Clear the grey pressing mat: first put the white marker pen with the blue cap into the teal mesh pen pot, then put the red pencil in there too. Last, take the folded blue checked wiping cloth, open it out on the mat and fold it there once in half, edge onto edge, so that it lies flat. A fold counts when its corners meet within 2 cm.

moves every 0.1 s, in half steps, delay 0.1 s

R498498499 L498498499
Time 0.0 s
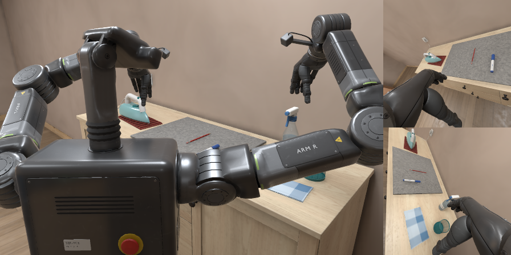C520 R588551468500600500500500600096t515488623i521606624m504606625r487607622l472604602e595551385 L463562505500600500500500400096t515512623i521394624m504394625r487393622l472396602e390539460

R497504500 L497506500e506518509
R496520502e501524506 L497522500e511556525
R498538503498500499500e502546511 L498542503e516592539
R499552504e504564515 L496556505497500500500e520608544
R498556503e507574518 L498558503e522606541
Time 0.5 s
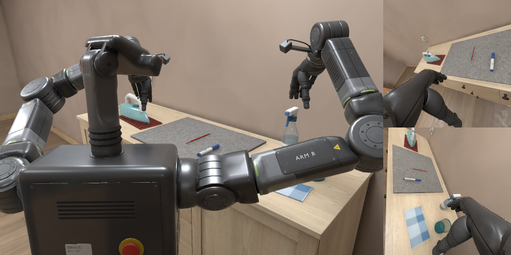C520 R588556468500600499500501600096t515488623i521606624m504606625r487607622l472604602e595556386 L463568505500600500501500400096t515512623i521394624m504394625r487393622l472396602e391549464

R497552500e505570516 L498552499e521596535
R496542495e504564515 L498542496e520582530
R498530493e501554513 L498532493e513558522
R497514490502500501500e498536509 L499512492503500500500e508528513
R499500492 L499498492
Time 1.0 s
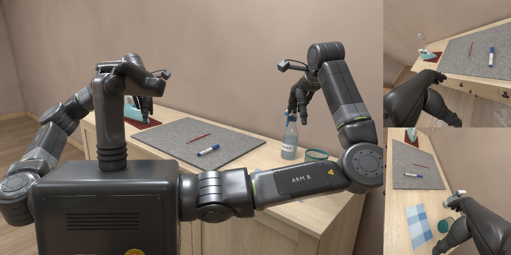C520 R588568469500600499500501600096t515488623i521606624m504606625r487607622l472604602e596572390 L462580506500600499500499400096t515512623i521394624m504394625r487393622l472396602e395571473

hold
R496494495 L498496496
hold
hold
hold
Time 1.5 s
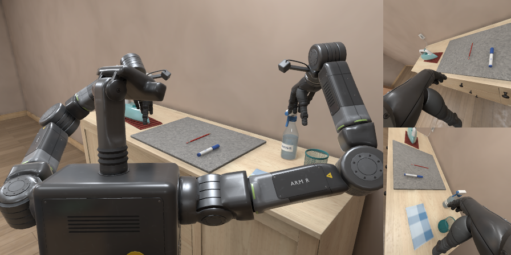C520 R588568468500600500500500600096t515488623i521606624m504606625r487607622l472604602e596574390 L463579505500600500500500400096t515512623i521394624m504394625r487393622l472396602e395572473

R498498499i499500500m500491500r500498500
Ri497500500m500470494r500475500l501490505 L498498496
Ri495500500m501447474r501445484l504460505
Ri495500500m502448453r502440459l507438484
Rm502468456r503460446l506446457
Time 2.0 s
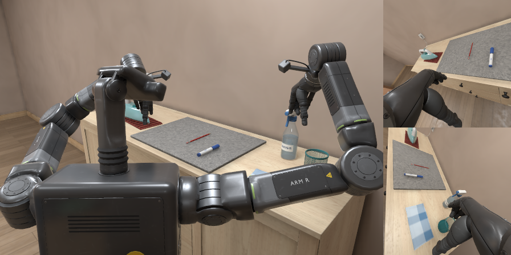C520 R588568468500600500500500600088t515488623i518605624m504575619r488580621l473591608e596574390 L463579505500600500500500400096t515512623i521394624m504394625r487393622l472396602e395572473

Rr501486460l503473455
Rm501499492r501498482l500496471
Rm500500498l500501492
Rl501500498
R497500500t500502501i500492502r500500499l501501498
R503524517t500507502i500487502
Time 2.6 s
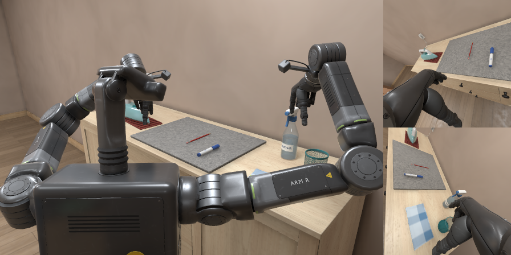C520 R588568468500600500500500600072t515488623i515605624m506544575r490540567l478538562e596574390 L463579505500600500500500400096t515512623i521394624m504394625r487393622l472396602e395572473

R507548535t500512501i500484497
R508546533t500513501i500488494
Rt500510500i500489487
Ri501489485
Rt500501498i501489489
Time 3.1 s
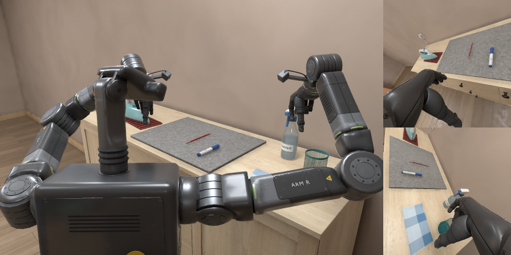C520 R590576474499600499500501600047t515503626i515585619m506544575r490540566l479539560e597579393 L463579505500600500500500400096t515512623i521394624m504394625r487393622l472396602e395572473

Rt500505493i501491494
Rt500510486i500498499
Rt500511483i500497500
R497496498t501510487
Rt501507495i500499500 L497498498
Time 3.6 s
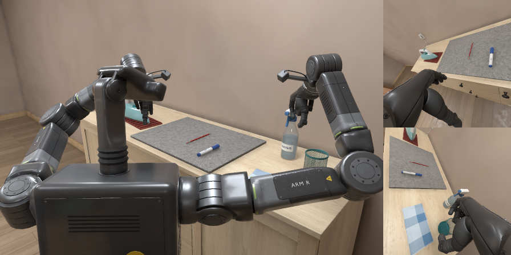C520 R590575474500600500500500600032t516512616i516573608m506544575r490540566l479539560e597579393 L463579505500600500500500400096t515512623i521394624m504394625r487393622l472396602e395572473

Rt500502500i501495498m500500499r500500499l500500499
Rt500500499i500499500r500501500l500499500
Rt500501499i500499500
Rt501507497i501496499m500500498r500500499l500500499
Rt501504499i500501500m500500501r500500501l500501500
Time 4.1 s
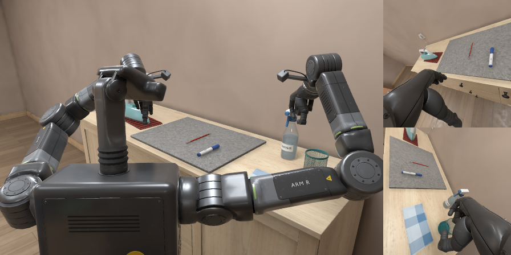C520 R590575473500600500500500600023t516519607i517570608m506544574r490541566l479539560e597578393 L463579505500600500500500400096t515512623i521394624m504394625r487393622l472396602e395572473

R500502500t500503499i500498499m500499500r500500499l500501499
R502510504t500499501i499504501m500500501r500500501l500500501
R505522511500500503500e504522505
R505532516e504526508
R504542525501500506500e505536514
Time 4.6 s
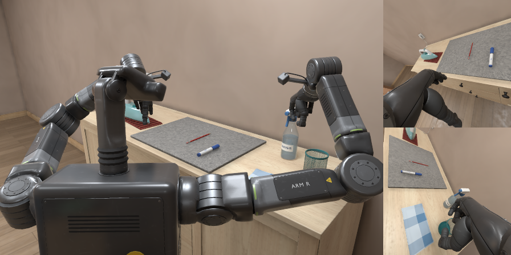C520 R591579475498600500500500600020t517523606i517571608m506544574r490540566l478539560e597580393 L462579505500600500500500400096t515512623i521394624m504394625r487393622l472396602e395572473

R501552533501500506500e506544519
R498560540500498507500e504548528
R487566548501496506500e503550537
R476572557499492504500e500554544 Le503500502
R460572568502488501500e497554552
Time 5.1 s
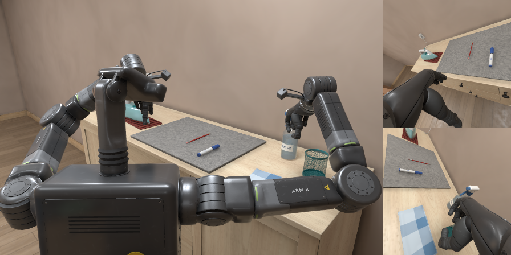C520 R591592484494600500498500600021t517522606i517572608m506544574r490540566l478539560e598591399 L463579505500600500500500400096t515512623i521394624m504394625r487393622l472396602e395572473

R444566576503486500500e492544561
R429570580502484497500e486546569
R414560583504480495500e482536576
R398552584506476492500e478526578
R386542580507474488500e472512581
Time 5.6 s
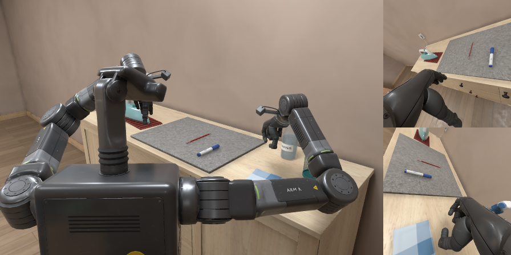C520 R577609503494600500485499599021t517522606i517572608m506544574r490540566l478539560e596603415 L463579505500600500500500400096t515512623i521394624m504394625r487393622l472396602e395572473

R378532574509472484500e467508582
R373522568511470481500e464500580
R369514563514468478500e460486582
R371506554515470476500e459478576
R379500543516472475500e458472568
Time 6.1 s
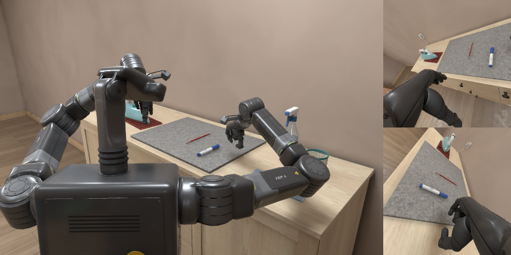C520 R544618524510599509458496591021t517522606i517572608m506544574r490540566l478539560e588603435 L462579505500600500500500400096t515512623i521394624m504394625r487393622l472396602e395572473

R388496534516472475500e459468559
R395492527516472475500e457462555
R409492520515476476500e461464546
R421490516514480478500e466464537
R435492511513482479500e468466531
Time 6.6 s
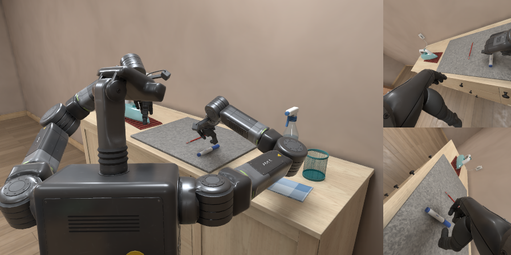C520 R521617532526594523440497580021t517522606i517572608m506544574r490540566l478539560e577595450 L462579505500600500500500400096t515512623i521394624m504394625r487393622l472396602e396572473

R447492508510486483500e472472524
R460494503508490486500e480478517
R473496500506492492500e486486512
R486496499504496495500
R496494499
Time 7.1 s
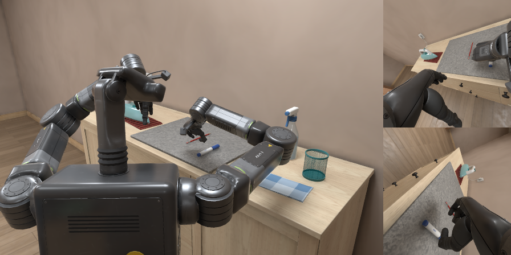C520 R509616535535587534430500572021t517522606i517572608m506544574r490540566l478539560e571588456 L462579505500600500500500400096t515512623i521394624m504394625r487393622l472396602e396572473

hold
hold
hold
R500510500500498500500
R505524504
R512548507
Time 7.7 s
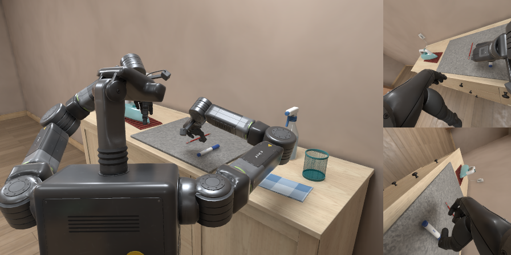C520 R510617536536587535430500571021t517522606i517572608m506544574r490540566l478539560e571588456 L462579505500600500500500400096t515512623i521394624m504394625r487393622l472396602e396572473

R517564510
R517570507501498498500
R511560505
R503542502
R500524500
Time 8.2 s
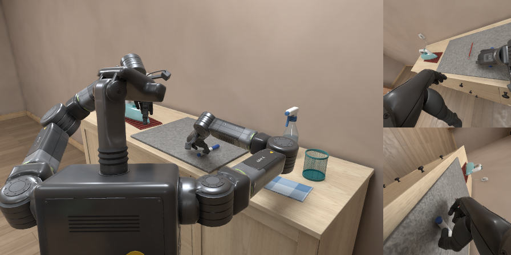C520 R513632538536586535429500571021t517522606i517572608m506544574r490540566l478539560e573595455 L463579505500600500500500400096t515512623i521394624m504394625r487393622l472396602e396572473

hold
hold
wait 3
R497500498
R497504498e500496500
R498510496
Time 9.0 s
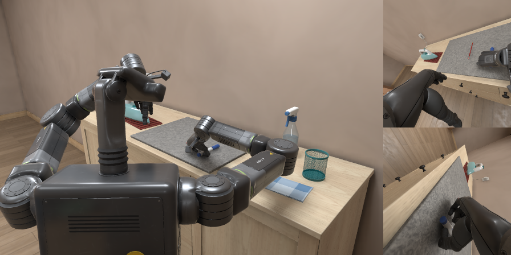C520 R513634538536586535429500571021t517522606i517572608m506544574r490540566l478539560e574597454 L462579505500600500500500400096t515512623i521394624m504394625r487393622l472396602e396572473

R500510497
R498496499
R498496499
R498496499
hold
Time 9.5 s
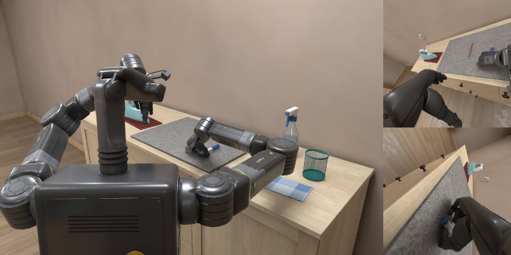C520 R513635538536586535429500571021t517522606i517572607m506544574r490540566l478539560e574596454 L463579505500600500500500400096t515512623i521394624m504394625r487393622l472396602e396572473

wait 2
Rt500502500i500498500
Rt501505500i501495500
hold
Ri501495500
Ri500495500
Rt500501500i500495500
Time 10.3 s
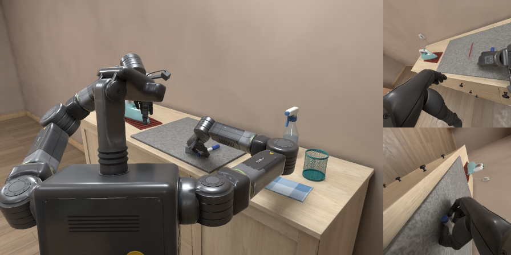C520 R513635538536586535429500571014t517527607i518567608m506544574r490540566l478539560e574596454 L463579505500600500500500400096t515512623i521394624m504394625r487393622l472396602e396572473

Rt500502500i500495500
Rt500503500i501495500
Rt500504500i501495500
Rt500504500i500495500
Rt500501500i499500500
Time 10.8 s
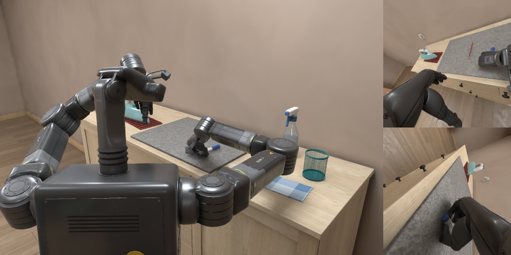C520 R513635538536586535429500571008t517530607i518561608m506544574r490540566l478539560e574596454 L463579505500600500500500400096t515512623i521394624m504394625r487393622l472396602e396572473

R500500497t500501499i500498499r500500499l501500499
Rt501503497i501496497m500500497r500500497l501500497
Rt501505497i501494497
R498498499m500500497r500500497
Rt500503499i501495499m500500497r500500497l501500497
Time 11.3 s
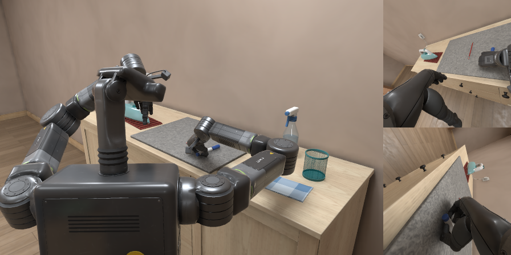C520 R513635538536586535429500571005t518532606i518559607m506544572r490540564l479539558e574596454 L463579505500600500500500400096t515512623i521394624m504394625r487393622l472396602e396572473

Rt500501500i501497500m500500497r500500497
Rm500500497r500500497
Ri500496499m500500497r500501498l500501498
Rt499502499i500495498
R498496499t500503498i501494497m500500497r499501498
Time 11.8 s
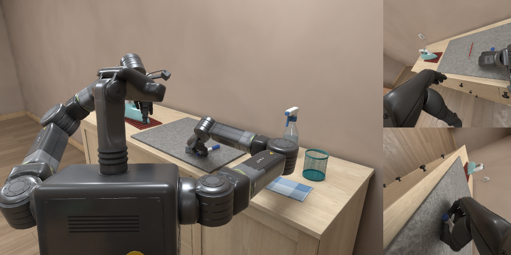C520 R513635538536586535429500571005t518532606i519560608m506544567r491540560l479539554e574596454 L463579505500600500500500400096t515512623i521394624m504394625r487393622l472396602e396572473

R498494499t500504498r499501498l500501498
R498486499t500503498m500501498
R498470499t500501499i500496499r500501498
R504452495499502504500r500501500
R517434490500508510500m500500502l500500501
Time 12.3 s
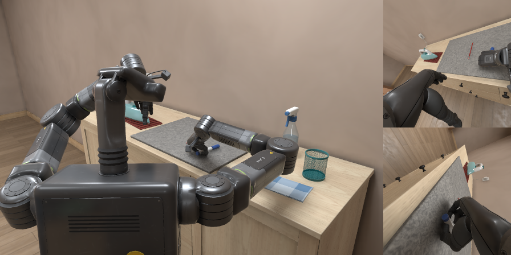C520 R513634538536586535429500571005t518532606i519559608m506544564r490541558l479541552e574596455 L463579505500600500500500400096t515512623i521394624m504394625r487393622l472396602e396572473

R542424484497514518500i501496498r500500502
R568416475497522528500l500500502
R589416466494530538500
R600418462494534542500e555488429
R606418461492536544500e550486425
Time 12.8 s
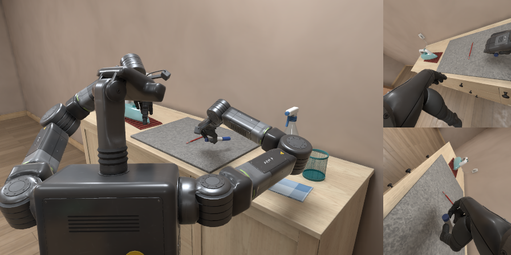C520 R525615533523593529441490580005t518532606i518560608m506545566r490542559l478541554e581591446 L463579505500600500500500400096t515512623i521394624m504394625r487393622l472396602e396572473

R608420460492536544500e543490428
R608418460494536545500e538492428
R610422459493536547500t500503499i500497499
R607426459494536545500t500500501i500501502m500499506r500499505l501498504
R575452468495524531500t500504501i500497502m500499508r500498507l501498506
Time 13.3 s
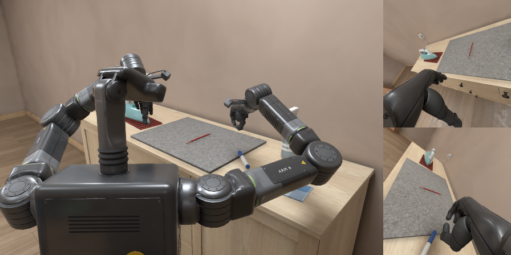C520 R551596523493597522475477594002t518534605i519556606m506545566r490542559l478541554e592589427 L463579505500600500500500400096t515512623i521394624m504394625r487393622l472396602e396572473

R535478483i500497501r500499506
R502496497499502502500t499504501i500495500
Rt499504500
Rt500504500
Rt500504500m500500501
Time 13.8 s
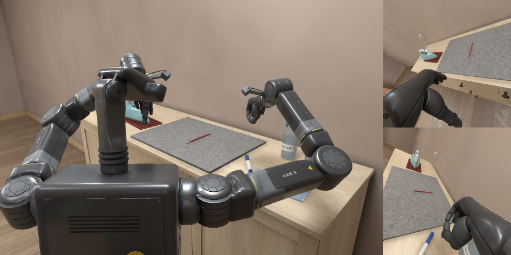C520 R561590519481596521489477597000t517538607i519552608m506543574r490540566l479539560e594589422 L462579505500600500500500400096t515512623i521394624m504394625r487393622l472396602e395572473

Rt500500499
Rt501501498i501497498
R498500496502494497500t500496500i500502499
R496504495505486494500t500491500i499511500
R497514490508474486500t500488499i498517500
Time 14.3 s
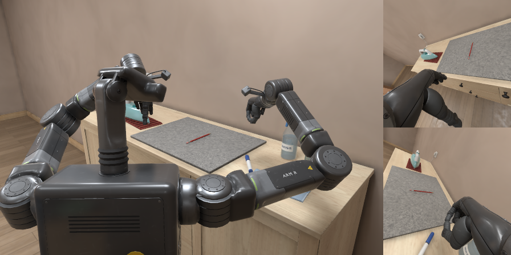C520 R561590519482596521488477596000t518539606i519552608m506543574r490540566l479539560e594589422 L463579505500600500500500400096t515512623i521394624m504394625r487393622l472396602e396572473

R495522486510462480500t500489499i498516500
R496526485513454475500t500492501
R496528482516448472500t499495501
R496530482517446470500
R496532482517444470500t500499500
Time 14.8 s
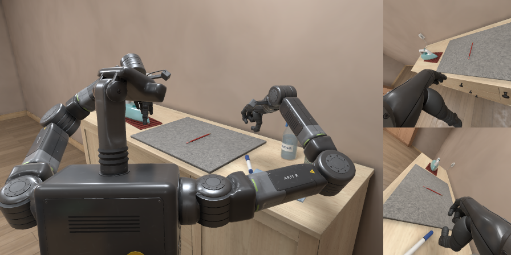C520 R561596517491596526454473585017t517525607i517570608m506543574r490540566l479539560e595592419 L463579505500600500500500400096t515512623i521394624m504394625r487393622l472396602e396572473

R496534482517444470500
R497534480516446472500
R497540480516448472500
R497548480515450473500
R497562480515452473500
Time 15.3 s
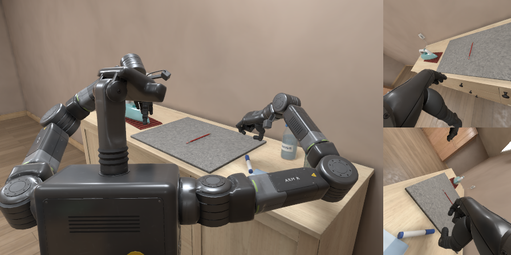C520 R560604513500593536418479554018t517524607i517570608m506543574r490540566l479539560e596594416 L463579505500600500500500400096t515512623i521394624m504394625r487393622l472396602e396572473

R498574479513454475500
R498576479511458478500
R497572480510462480500
R498552486508474486500
R498534489506482492500
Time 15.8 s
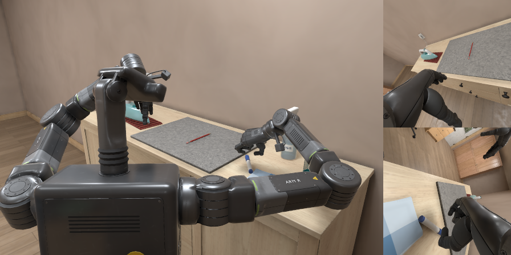C520 R560623509503588548401496514018t517524607i517570608m506543574r490540566l479539560e597597412 L463579505500600500500500400096t515512623i521394624m504394625r487393622l472396602e396572473

R498514493504492495500 L497498498
hold
hold
hold
R500502503
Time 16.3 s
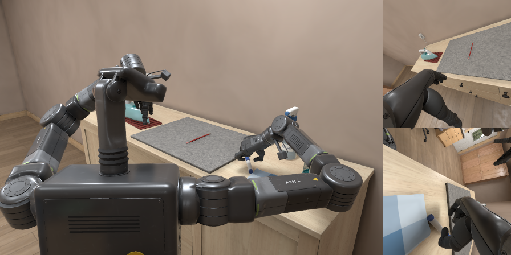C520 R560628508503586550400500506018t517524607i517570608m506543574r490540566l479539560e597597411 L462579505500600500500500400096t515512623i521394624m504394625r487393622l472396602e395572473

R501510506
R502522511
R501530513
R502530511
R501528506500500500500e499500504
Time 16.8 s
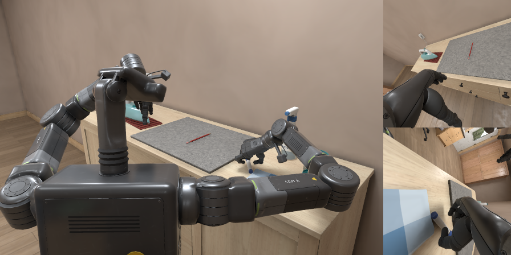C520 R561632510503587550400500506018t517524607i517570608m506543574r490540566l479539560e597598413 L462579505500600500500500400096t515512623i521394624m504394625r487393622l472396602e395572473

R498520499
R498512496
R497506498
R498502499
R498498499
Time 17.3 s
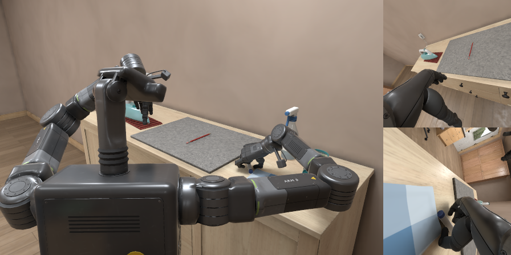C520 R561637511503587550400500506018t517524607i517570608m506543574r490540566l479539560e597598413 L462579505500600500500500400096t515512623i521394624m504394625r487393622l472396602e395572473

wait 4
R497496498
hold
hold
hold
R500498497
R500502497
R500506497
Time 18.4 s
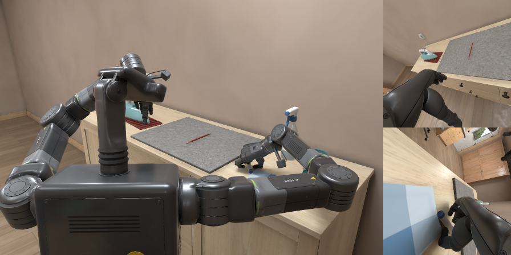C520 R561637511503587550400500506018t517524607i517570608m506543574r490540566l479539560e597598413 L462579505500600500500500400096t515512623i521394624m504394625r487393622l472396602e395572473

R497508498
R498508499
R498496499
hold
hold
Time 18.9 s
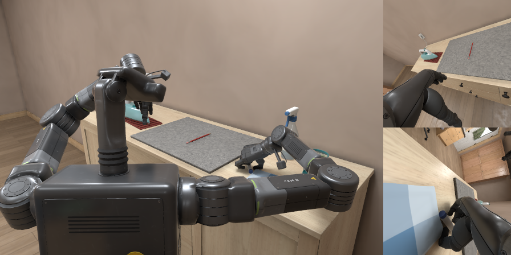C520 R561638511503587550400500506018t517524606i517570607m506543574r490540566l479539560e597598413 L462579505500600500500500400096t515512623i521394624m504394625r487393622l472396602e395572473

hold
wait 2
Rt500504500i500496500
Rt500505500i500495500
hold
Ri501495500
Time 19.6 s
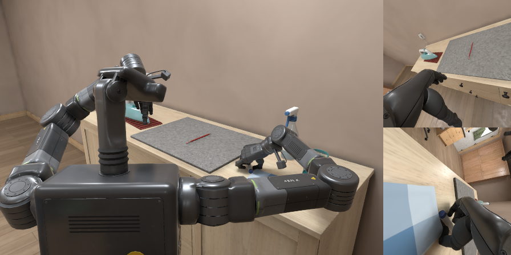C520 R561638511503587550400500506013t517527606i517567608m506543574r490540566l479539560e597598413 L462579505500600500500500400096t515512623i521394624m504394625r487393622l472396602e396572473

Ri501495500
Rt501501500i501495500
Rt500502500i500495500
Rt500503500i500495500
Rt500504500i500495500
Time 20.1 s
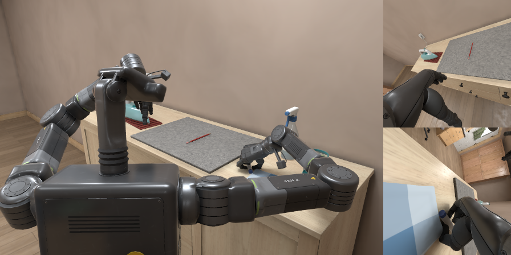C520 R561638511503587550400500506008t518530607i518561608m506543574r490540566l479539560e597598413 L462579505500600500500500400096t515512623i521394624m504394625r487393622l472396602e395572473

Rt500501499i500499499
R498500499t501503498i501496498m500500498r500500498l500500498
Rt501506496i501494496m500500497r500500497l500500497
Rm500500497l501500497
Rt500504498m500500497r500500497l501501497
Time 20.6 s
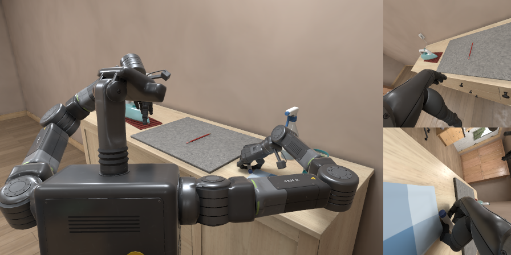C520 R561638511503587550400500506004t518532606i518559607m506543572r490540564l479539558e597599413 L462579505500600500500500400096t515512623i521394624m504394625r487393622l472396602e396572473

Rt500501499i501497498m500500497r500500497
Ri501497499m500500497l500500498
R497500498m500500497r500500497l500500498
Rt500503499i501495499m500500497l500500498
R498500496498498499500t500504499i501494498m500500497r500501497l500501498
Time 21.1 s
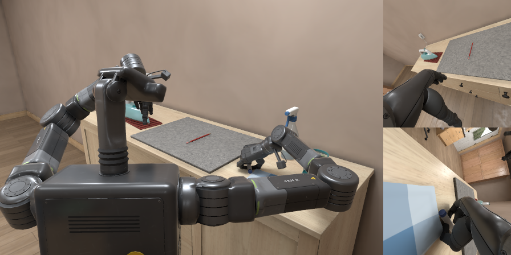C520 R561638511503587550400500506004t518532606i519559607m506543568r490540560l479540554e597599413 L462579505500600500500500400096t515512623i521394624m504394625r487393622l472396602e396572473

Rt500505498m500500497l500501498
Ri501493497r500501498
R498500499t500506497i501492497m500501498
Rt500507497r499501499l500501499
R498498499i501492496
R498496499m500501499r500501499
R498494499r500501499
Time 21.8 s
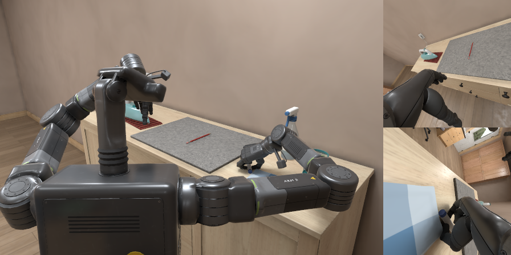C520 R561638511503587549400500505004t518533606i518559608m506544564r490542557l478542551e597599413 L462579505500600500500500400096t515512623i521394624m504394625r487393622l472396602e396572473

R498482499t500505498i501493497
R497464498t500502499i501495499
R502442494499506504500i501496498m500500501
R507426488496512509500m500499501r500500501l500500501
R517418480487524518500i501495497m500499502
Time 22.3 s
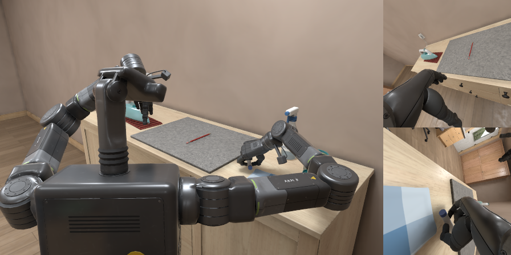C520 R561634511503587549400500505005t518533606i518560608m506545563r490543556l478542551e597598413 L463579505500600500500500400096t515512623i521394624m504394625r487393622l472396602e395572473

R526414475480534527500l501499501
R534416468476542532500
R536416464476544537500
R537418463474546538500
R537416463473548540500
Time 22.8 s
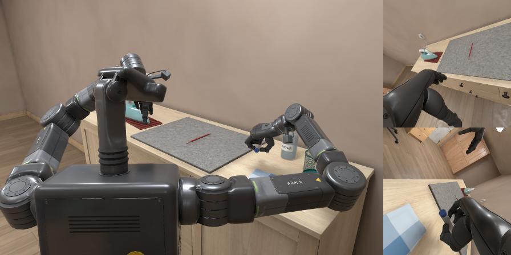C520 R567615504496593537407483532005t518533606i518560608m506544565r490542557l479541552e598595408 L462579505500600500500500400096t515512623i521394624m504394625r487393622l472396602e395572473

R537418463473548537500
R537418463473546537500
R542426466473546537500
R547432473474548538500
R557450483473548537500
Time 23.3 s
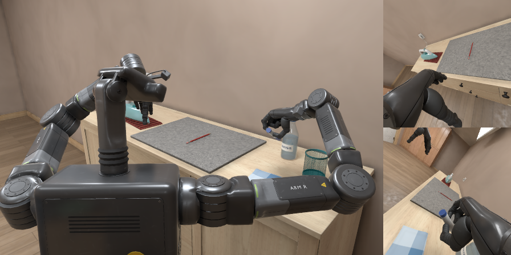C520 R577593494473594520440467573005t518533606i518560608m506544565r490542557l479541552e598593402 L462579505500600500500500400096t515512623i521394624m504394625r487393622l472396602e395572473

R566468494473548537500
R574484504473546537500
R580492509474548538500
R583494512474548538500
R582494510474546535500
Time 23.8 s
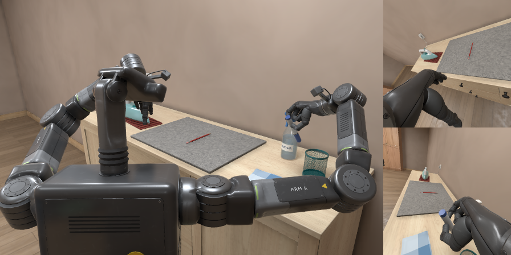C520 R591586493452587515481473594005t518533606i518560608m506544565r490542557l479541552e598593402 L462579505500600500500500400096t515512623i521394624m504394625r487393622l472396602e395572473

R576494511475544534500t500504498i501494497m500500499
R570496509476542532500i501493497r500500499l500501499
R555498506482534524500t500505497i501492496m500501498
R535496503488522516500t500506497r500501499e499492519
R517496500494512508500e500492510
